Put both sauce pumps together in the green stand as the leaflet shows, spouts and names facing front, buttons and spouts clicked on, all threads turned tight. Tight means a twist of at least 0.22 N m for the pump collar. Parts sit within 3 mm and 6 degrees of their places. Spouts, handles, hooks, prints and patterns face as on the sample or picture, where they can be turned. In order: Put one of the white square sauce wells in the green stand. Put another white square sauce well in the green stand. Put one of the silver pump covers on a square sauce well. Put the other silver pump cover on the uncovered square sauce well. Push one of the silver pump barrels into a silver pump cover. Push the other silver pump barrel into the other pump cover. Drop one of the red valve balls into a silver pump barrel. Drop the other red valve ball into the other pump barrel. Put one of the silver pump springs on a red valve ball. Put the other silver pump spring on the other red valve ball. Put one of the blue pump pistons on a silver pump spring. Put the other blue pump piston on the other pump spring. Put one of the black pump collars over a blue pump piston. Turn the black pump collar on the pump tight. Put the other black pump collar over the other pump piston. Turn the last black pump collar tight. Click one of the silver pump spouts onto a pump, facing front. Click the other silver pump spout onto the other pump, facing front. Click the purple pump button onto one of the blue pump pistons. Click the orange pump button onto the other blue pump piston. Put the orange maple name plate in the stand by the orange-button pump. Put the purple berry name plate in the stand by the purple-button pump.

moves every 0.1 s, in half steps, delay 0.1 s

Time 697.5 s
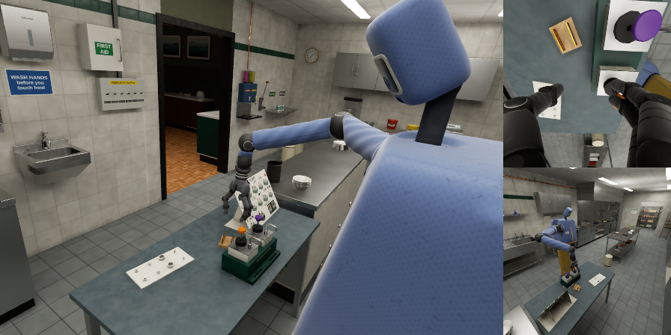C520 R492671549488598482580499440082t500447677i515552678m485552678e604552547

R476550559492568515500
R476554556494568516500
R476556556497568519500
R478568548498560517500
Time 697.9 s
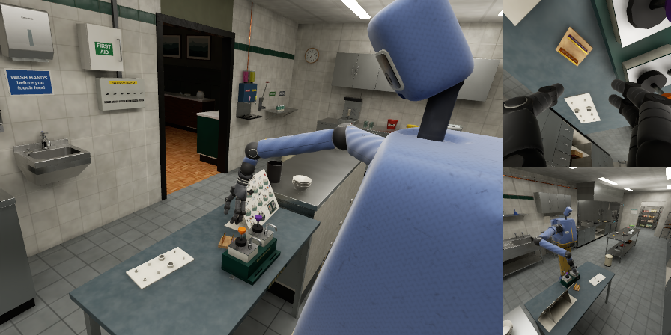C520 R486681562472595485542499409082t500447677i515552678m485552678e610564547

R481582539499552516500e512568495
R486588528501536511500e504560493
R492584515503522508500e495556493
R496564504503510506500
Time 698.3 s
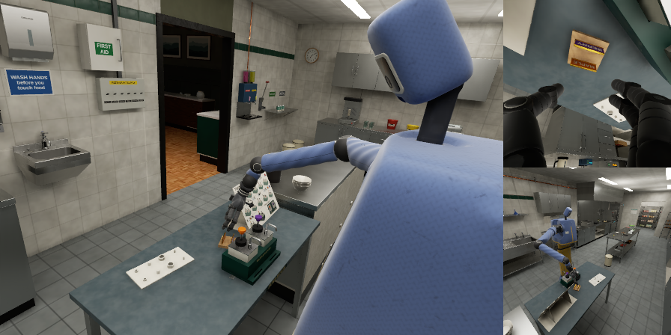C520 R482698572460591496507498400083t500447677i515552678m485552678e613577546

R500544497503504503500
R500518494
hold
hold
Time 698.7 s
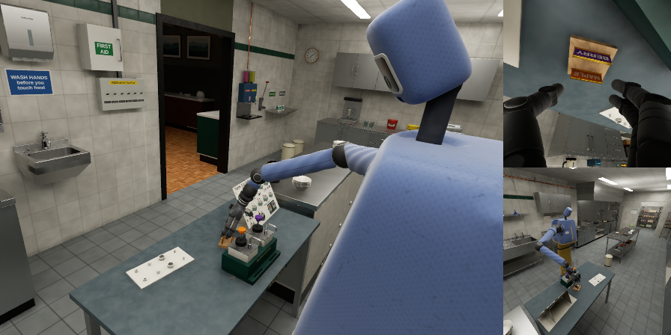C520 R481709573458591499501499400083t500447677i515552678m485552678e613583545

hold
R499514499
R499530499
R498542496
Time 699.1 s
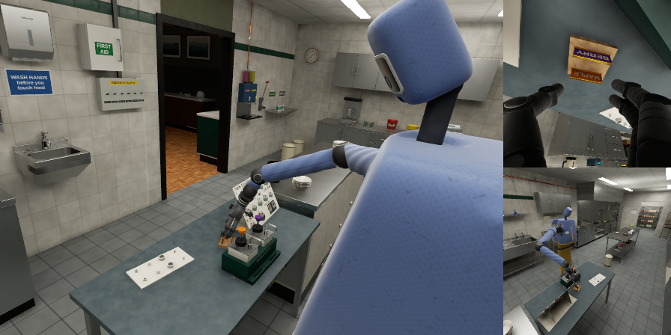C520 R481709573458591499501500400083t500447677i515552678m485552678e612583545

R498540496
R500532497
R500520497
R501508496
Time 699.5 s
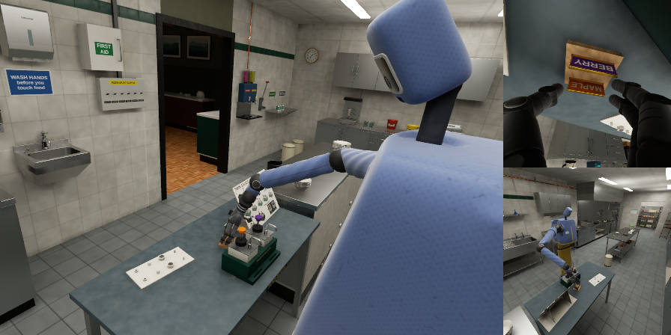C520 R481718573458591499502500400083t500447677i515552678m485552678e610588544

hold
hold
hold
hold
hold
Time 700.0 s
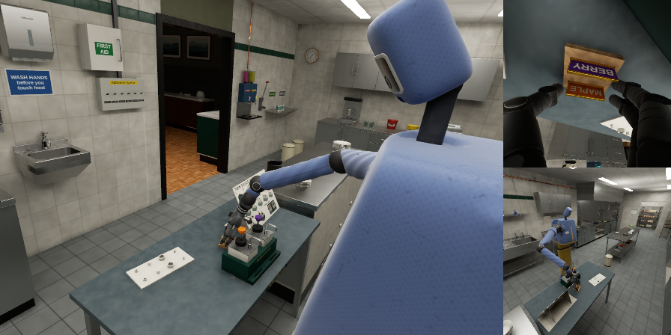C520 R481720573458591499502500400083t500447677i515552678m485552678e610589544

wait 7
Rt500507500m500479500
hold
hold
Rt500505500m500483498
